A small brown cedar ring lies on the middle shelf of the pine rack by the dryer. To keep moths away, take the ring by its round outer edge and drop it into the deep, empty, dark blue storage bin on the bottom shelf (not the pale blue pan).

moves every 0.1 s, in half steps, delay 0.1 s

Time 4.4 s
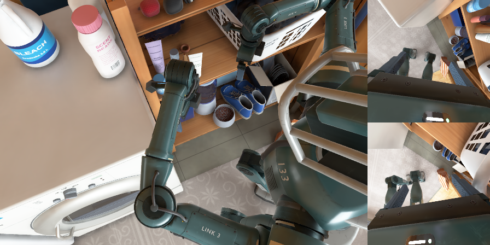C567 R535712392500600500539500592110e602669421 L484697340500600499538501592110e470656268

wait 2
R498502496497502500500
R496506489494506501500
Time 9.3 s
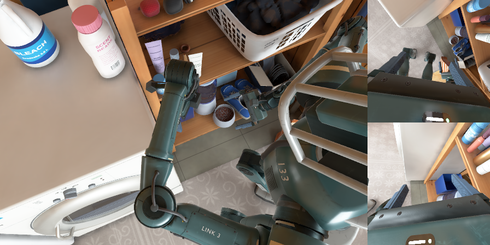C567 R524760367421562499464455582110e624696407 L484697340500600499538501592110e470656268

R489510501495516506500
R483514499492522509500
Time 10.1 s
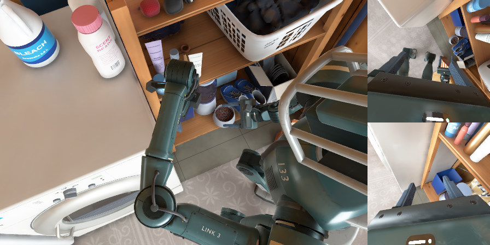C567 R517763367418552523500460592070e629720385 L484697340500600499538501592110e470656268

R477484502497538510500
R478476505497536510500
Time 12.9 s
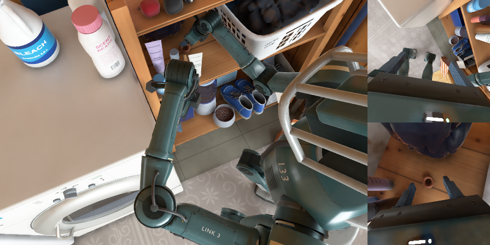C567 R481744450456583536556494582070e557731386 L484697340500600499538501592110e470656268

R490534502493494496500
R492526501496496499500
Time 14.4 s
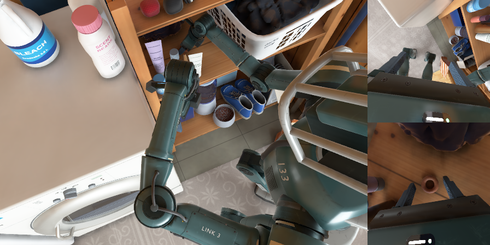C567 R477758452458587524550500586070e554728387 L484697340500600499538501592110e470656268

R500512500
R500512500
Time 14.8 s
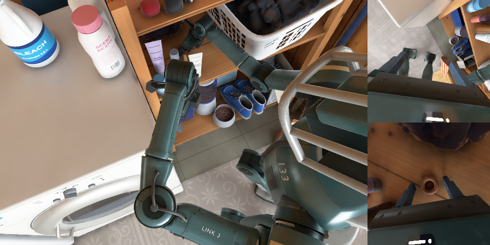C567 R477760452458587524550500586070e554728387 L484697340500600499538501592110e470656268

R500500500
hold
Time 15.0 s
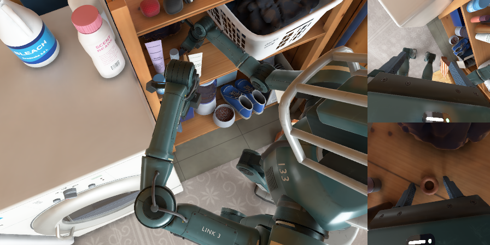C567 R477760452457587525550500586070e554728387 L484697340500600499538501592110e470656268

hold
hold
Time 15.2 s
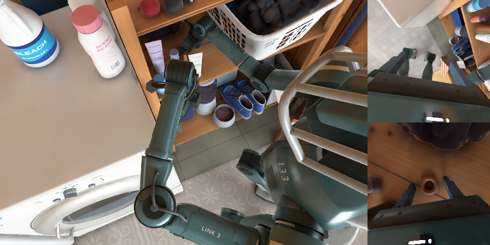C567 R477760452458587525550500586070e554728387 L484697341500600499538501592110e470656268

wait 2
R500500500500500500470
hold
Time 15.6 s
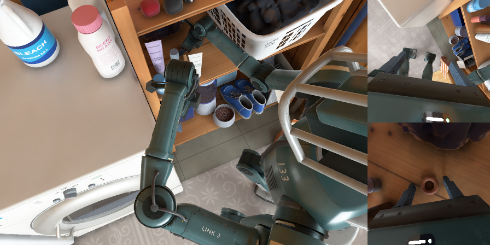C567 R477760452458587524550500586070e554728387 L484697340500600499538501592110e470656268

hold
hold
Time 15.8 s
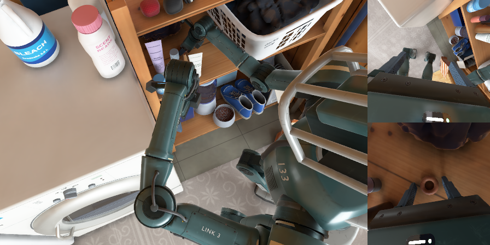C567 R477760452458587524550500586059e554728387 L484697340500600499538501592110e470656268

hold
hold
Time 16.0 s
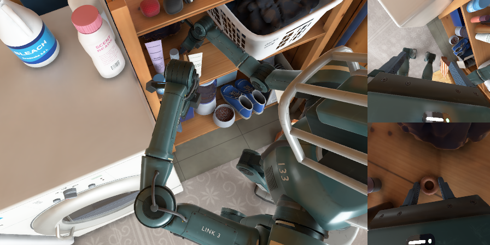C567 R477760452458587524550500586047e554728387 L484697340500600499538501592110e470656268

hold
R500500500500500500493
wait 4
R499480502
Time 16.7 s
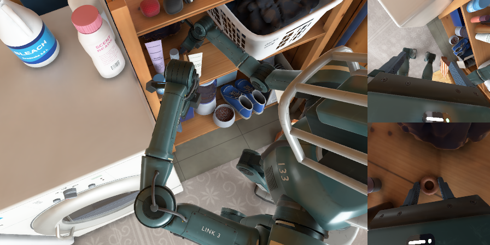C567 R477760452458587524550500586046e554728387 L484697340500600499538501592110e470656268

R492460504
R484438507502500504500
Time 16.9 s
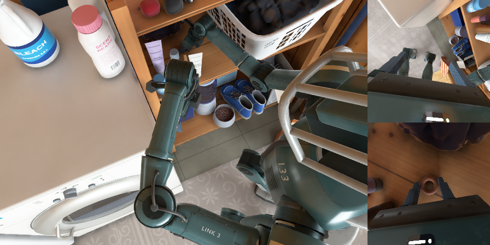C567 R477758452458587525550500586046e554728387 L484697341500600499538501592110e470656268

R475428508503500505500
R468412504505500509500
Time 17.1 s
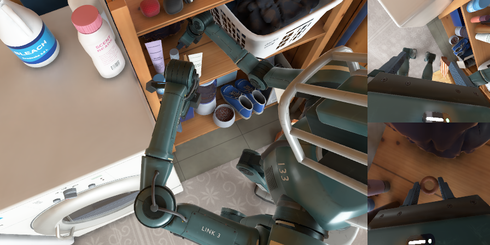C567 R475751453456586525550500586046e552726389 L484697340500600499538501592110e470656268

R464406499507500511500
R473410485507500514500
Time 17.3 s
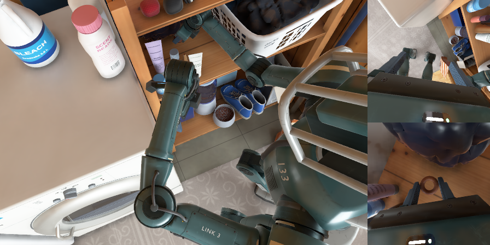C567 R472741453453584527550500586046e550723390 L484697340500600499538501592110e470656268

R482418472508502515500
R494424451510502519500
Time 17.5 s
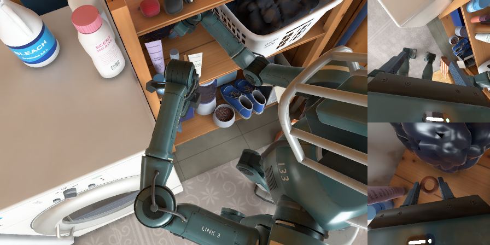C567 R469732451449581529551500586046e547721390 L484697340500600499538501592110e470656268

R502428434510502519500
R512436419510502519500
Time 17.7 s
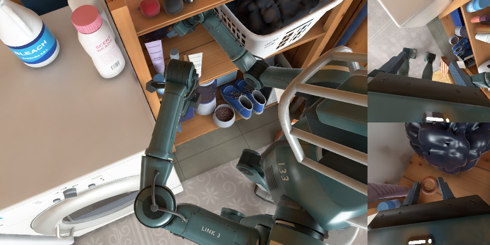C567 R468724445444576533551500586046e548723388 L484697340500600499538501592110e470656268

R514446408510502519500
R518458400509502518500
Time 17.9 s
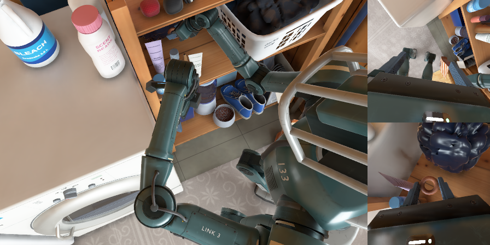C567 R470717436439571536552500586046e549727384 L484697340500600499538501592110e470656268

R519468396507502516500
R521484393507502514500
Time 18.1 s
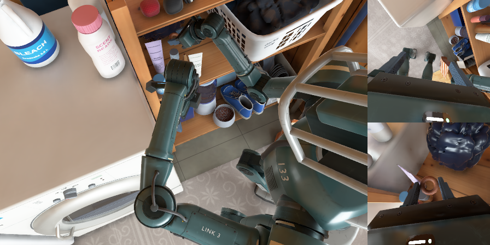C567 R472713425435565539552501585046e551732379 L484697340500600499538501592110e470656268

R524498393507502511500
R527516395504502508500e537540427
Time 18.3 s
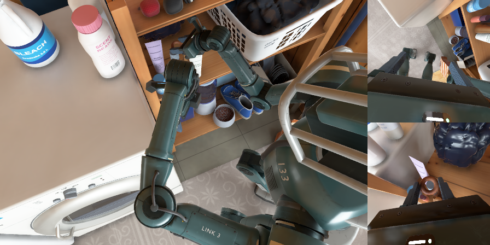C567 R474711414432561541553501585046e554736373 L484697340500600499538501592110e470656268

R529530399503502505500
R526544412502504501500
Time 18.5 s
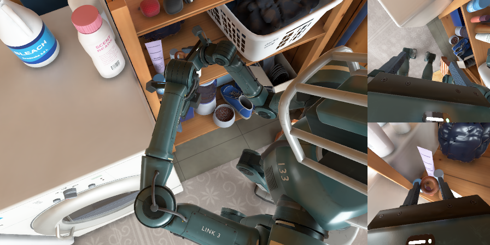C567 R477714403431558542553502585046e557740365 L484697340500600499538501592110e470656268

R523552428500504500500
R514556452498504499500
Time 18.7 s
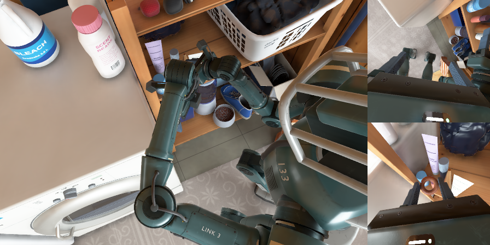C567 R480718394431558544555501584046e563744358 L484697340500600499538501592110e470656268

R507550470498504499500
R503530487
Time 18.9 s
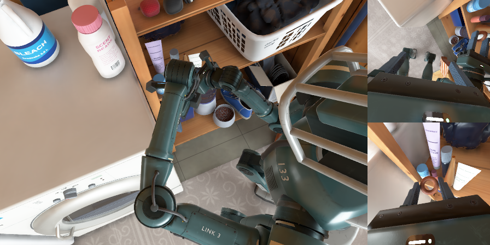C567 R481724389432558545556502583046e569746353 L484697340500600499538501592110e470656268

hold
hold
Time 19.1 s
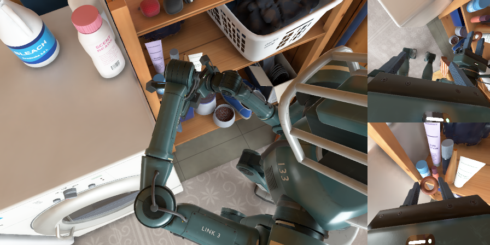C567 R481727388432558545556502583046e572747350 L484697340500600499538501592110e470656268

R499500502
hold
R500510500e500510500 L500510500e500510500
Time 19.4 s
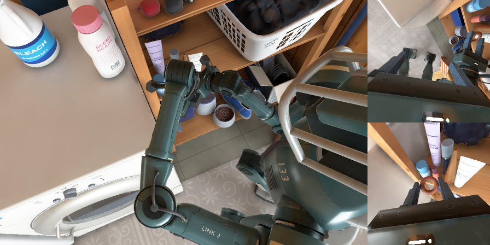C567 R481727388432558545556502583046e572747350 L484697340500600499538501592110e470656268

R500526500e500526500 L500526500e500526500
R500542500e501540498 L500542500e500540500
